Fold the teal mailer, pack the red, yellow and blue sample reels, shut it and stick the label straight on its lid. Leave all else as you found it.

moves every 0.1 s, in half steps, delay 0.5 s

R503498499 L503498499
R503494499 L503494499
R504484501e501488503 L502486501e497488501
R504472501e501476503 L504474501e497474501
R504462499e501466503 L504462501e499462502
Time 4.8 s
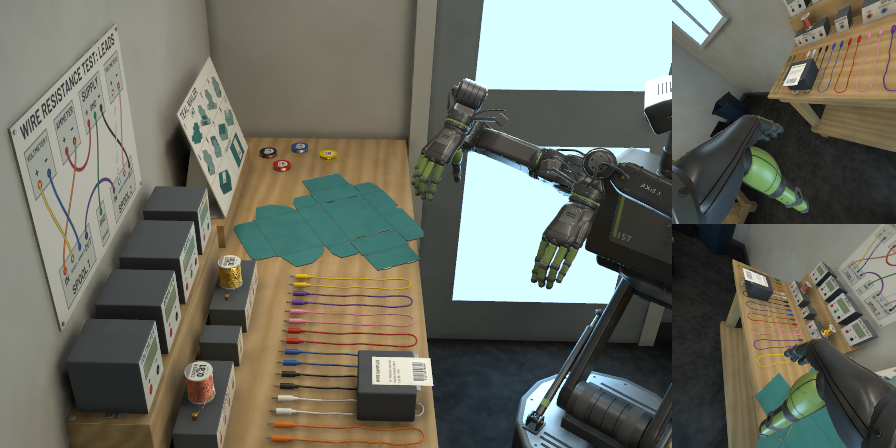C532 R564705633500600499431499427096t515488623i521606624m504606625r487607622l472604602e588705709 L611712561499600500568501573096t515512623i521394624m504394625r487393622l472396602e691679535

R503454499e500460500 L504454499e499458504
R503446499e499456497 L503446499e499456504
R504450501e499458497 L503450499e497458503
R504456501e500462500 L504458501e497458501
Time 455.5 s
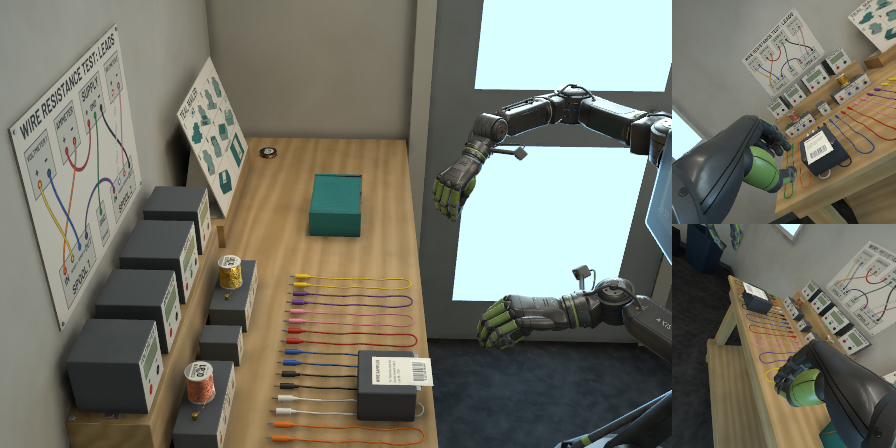C532 R570719623485598485432479430000t515542624i521551626m504549625r487551622l473553609e652679693 L571714508442581502581558498024t515473624i521434625m504434625r487433622l472431609e660685440

L474556512501500532500
L476556513501500534500e483562536
L474554512501500532500e480556539
L460544511501502528500
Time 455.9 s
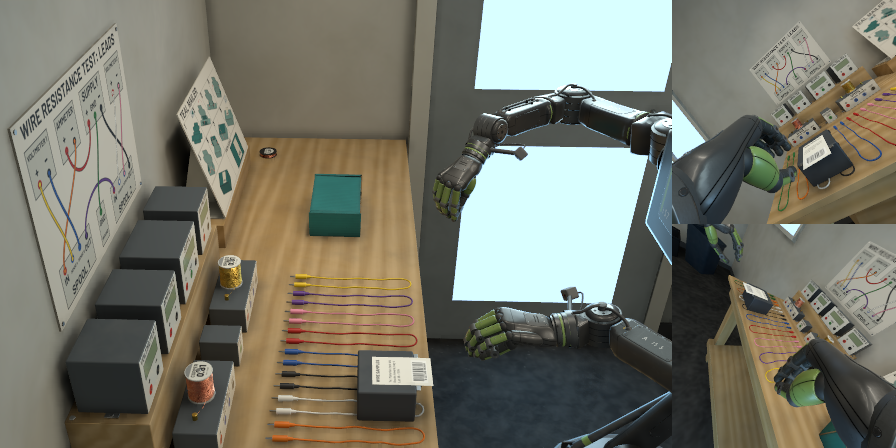C532 R570719623485598485432479430000t515542624i521551626m504549625r487551622l473553609e652679693 L565723510429570502570571498024t515473624i521434625m504434625r487433622l472431609e657693443

L452532508500502519500
L468516506499500510500
hold
hold
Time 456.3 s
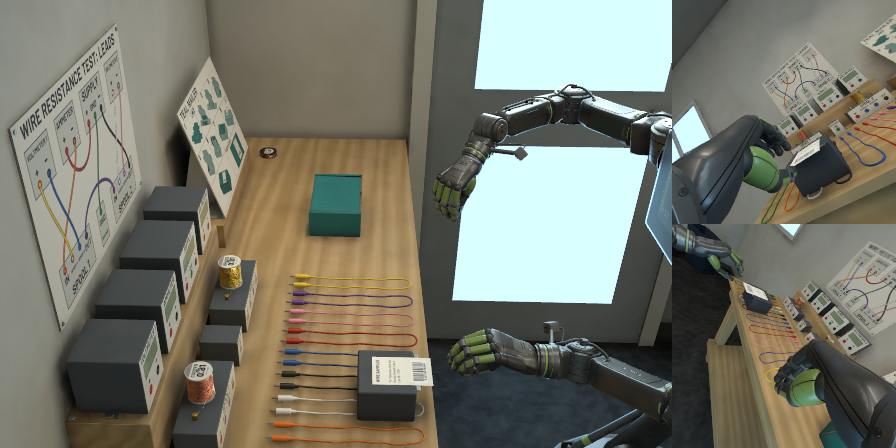C532 R570719623485598485432479430000t515542624i521551626m504549625r487551622l473553609e652679693 L558735512414552503551586499024t515473624i521434625m504434625r487433622l472431609e654706449

hold
hold
hold
L487496500
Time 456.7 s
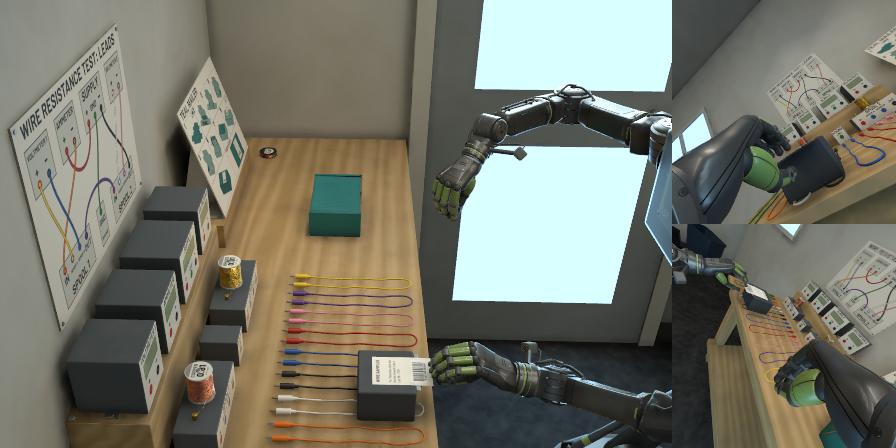C532 R570719623485598485432479430000t515542624i521551626m504549625r487551622l473553609e652679693 L549741514409541503541591498024t515473624i521434625m504434625r487433622l472431609e649714457

L477496500
L475496499502500501500
L477498500
L485496499
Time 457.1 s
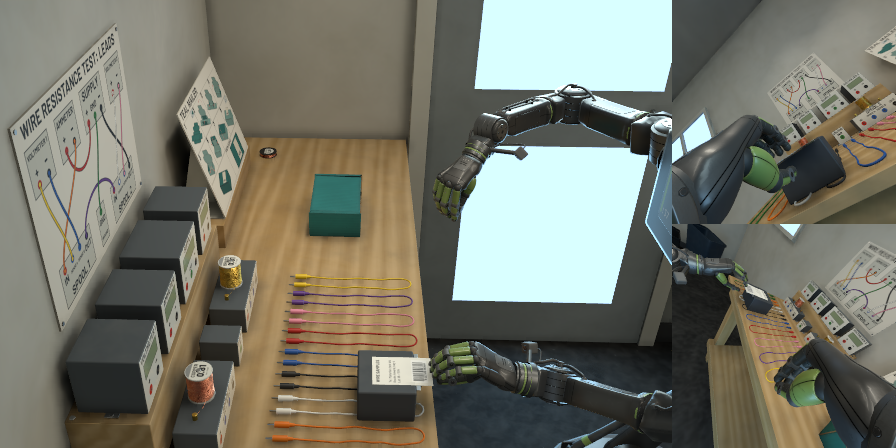C532 R570719623485598485432479430000t515542624i521551626m504549625r487551622l473553609e653679694 L550740514409541503541591498024t515473624i521434625m504434625r487433622l472431609e649715457

hold
hold
hold
Lt500495500i500505500m500505500r500505500l500505500
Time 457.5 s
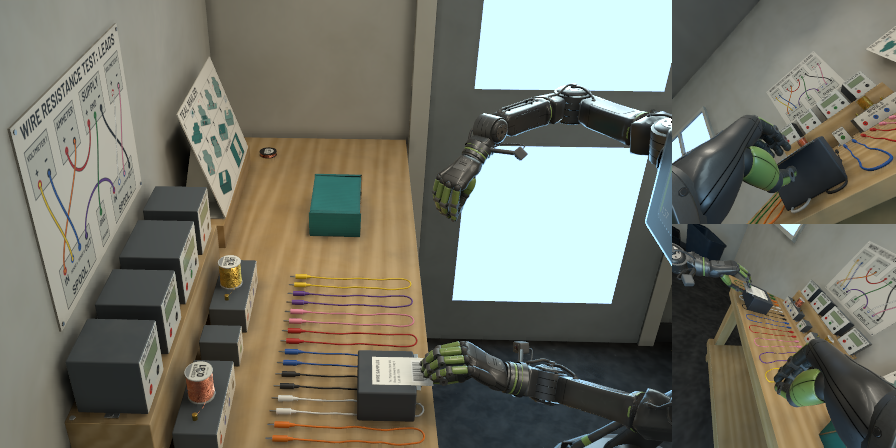C532 R570719623485598485432479430000t515542624i521551626m504549625r487551622l473553609e653679693 L545740514409541503541591499024t515473624i521434625m504434625r487433622l472431609e647715459

hold
Lt500495500i500505500m500505500r500505500l500505500
Lt500495500i500505500m500505500r500505500l500505500
Lt500495500i500505500m500505500r500505500l500505500
Lt500495500i500506500m500505500r500505500l500505500
